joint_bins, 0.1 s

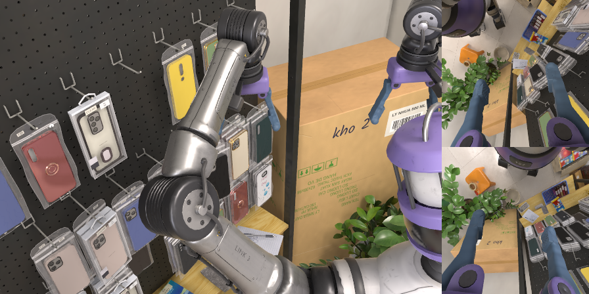R joints 161 1 -111 65 -19 108 -118, 308 11 818, 0 0 -100, 0 100 0, 100. L joints 4 146 32 86 -29 114 -154, 307 322 817, 0 0 -100, 0 100 0, 100. Torso joints 203. Camera -409 343 1388, 75 4 -66, -1 -100 -7

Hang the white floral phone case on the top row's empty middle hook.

128 128 128 128 128 128 128 255 128 128 128 128 128 128 128 255 121
